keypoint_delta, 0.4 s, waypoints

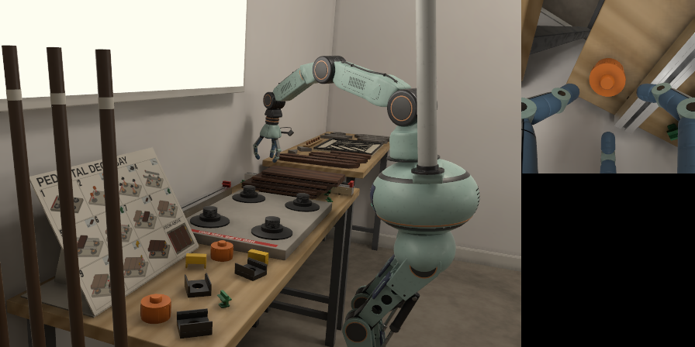R 52 395 2106, -5 100 6, -36 3 -93, 71, tips 0 -44 147, 38 22 146, -38 22 146. Base. Camera 499, 1 22 98, 100 -5 0

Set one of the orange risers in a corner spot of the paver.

R502578508509501502505502493t500500500i500501500m500501500 B500500500
